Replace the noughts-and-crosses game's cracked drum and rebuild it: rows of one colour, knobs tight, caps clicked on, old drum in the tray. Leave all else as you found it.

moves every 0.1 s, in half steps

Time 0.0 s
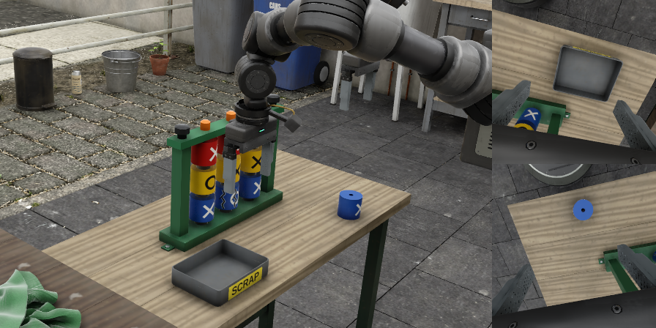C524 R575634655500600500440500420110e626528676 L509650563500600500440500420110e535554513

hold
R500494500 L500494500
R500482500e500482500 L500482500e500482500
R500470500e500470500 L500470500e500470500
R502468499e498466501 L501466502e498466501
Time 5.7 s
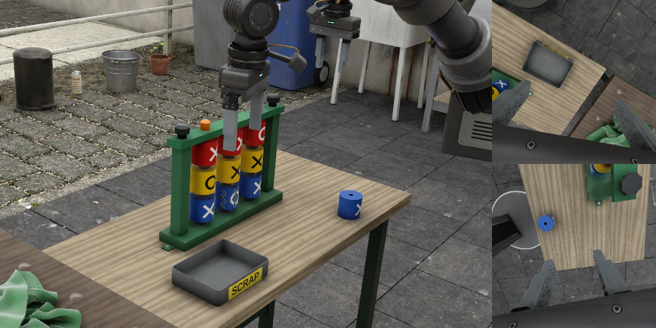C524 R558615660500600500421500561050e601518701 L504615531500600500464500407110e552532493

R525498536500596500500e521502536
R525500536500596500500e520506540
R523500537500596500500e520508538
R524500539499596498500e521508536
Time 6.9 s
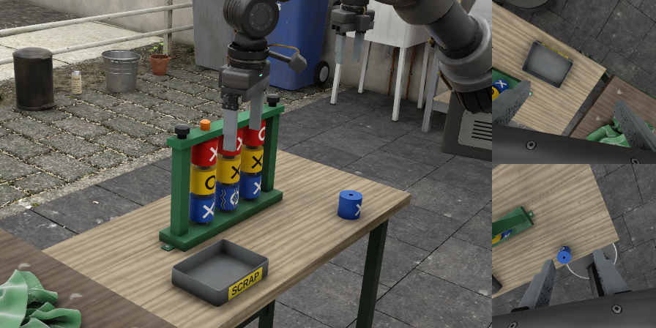C524 R571615681500600500584500555050e615522721 L505615531500600500464500407110e552532493

R523500537500596500500e532508530
R525500536500596500500e531508528
R525500536500596500500e531508526
R525498536500596500500e533508528
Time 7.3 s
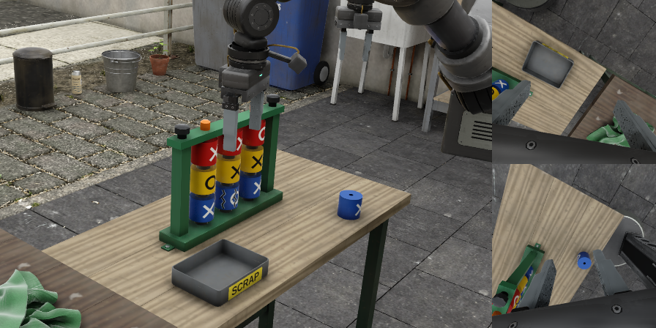C524 R576615689500600500600500495050e621523727 L505615531500600500464500407110e552532493

R523498537499596498500e533508526
R523500537499596498500e533510526
R524500539500596500500e534510523
R523500537500596500500e534510523
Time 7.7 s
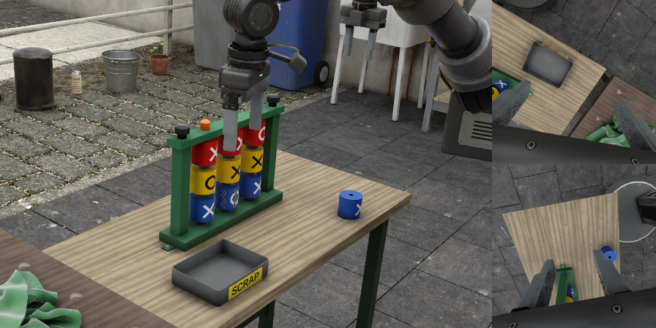C524 R580615696500600500578500437050e628525732 L504615531500600500464500407110e552532493

R525500536500596500500
R525500536500592500500
R523500537500584500500
R523500535501566498500
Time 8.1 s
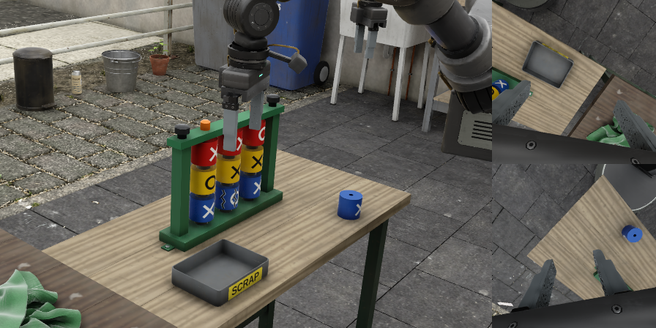C524 R585615703499600500528500404050e635528737 L505615531500600500464500407110e552532493

R519500530499546498500
R514500519500524500500e521502506
R507500508500510500500
hold
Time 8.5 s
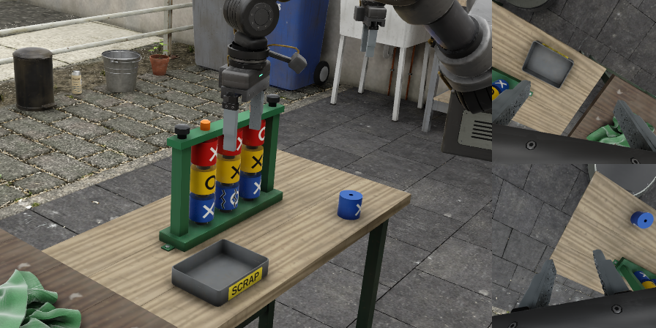C524 R588615707500600499506499400050e639529739 L505615531500600500464500407110e552532493

hold
hold
hold
L499498498
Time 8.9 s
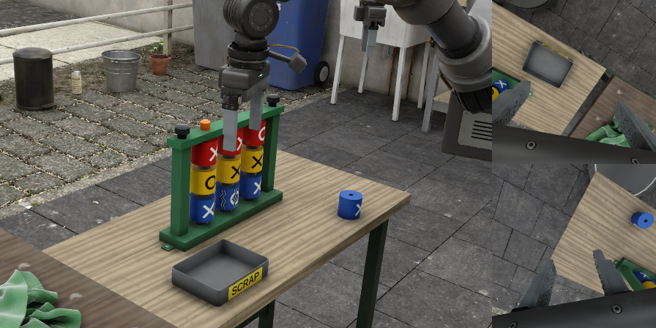C524 R587615707500600500506500400050e639528739 L504615531500600500464500407110e552532493

R500500500 L501498496502500501500
L499496490505502503500
L500494485509502503500
L499492482512504505500e524508468
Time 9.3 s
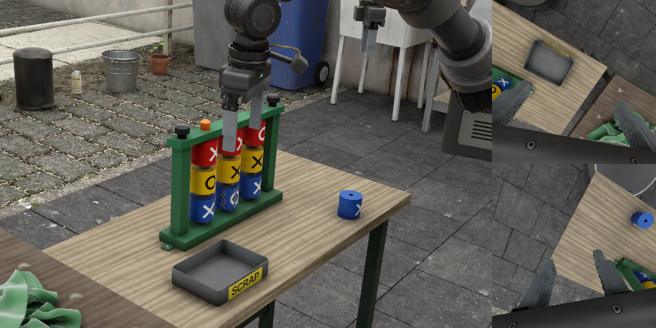C524 R587615707500600500507500400050e639528739 L504614529498600504463503407110e554533490

L498492480512504507500e529508464
L498492480515506508500e532512459
L498492478517506508500e534522452
L499494477519508509500e537530447
